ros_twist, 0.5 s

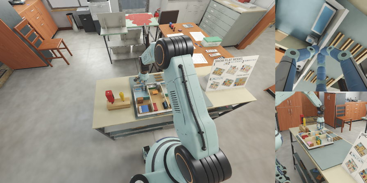R 566 58 91, -2 -1 -100, 100 1 -2, 1, tips 0 -13 146, 5 3 145, -5 4 145. Base. Camera 39 198 774, 55 -9 -83, -17 -99 0

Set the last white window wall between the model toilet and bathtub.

twist: {linear: {x: 0.001, y: -0.003, z: -0.008}, angular: {x: 0.04, y: -0.01, z: 0.00}}
gripper: {position: 0.002}
thumb: {thumb_x: 0.000, thumb_y: -0.019, thumb_z: 0.011}
index: {index_x: 0.021, index_y: 0.013, index_z: 0.021}
middle: {middle_x: -0.022, middle_y: 0.013, middle_z: 0.019}
cmd_vel: {linear: {x: 0.000, y: 0.000}, angular: {z: 0.000}}
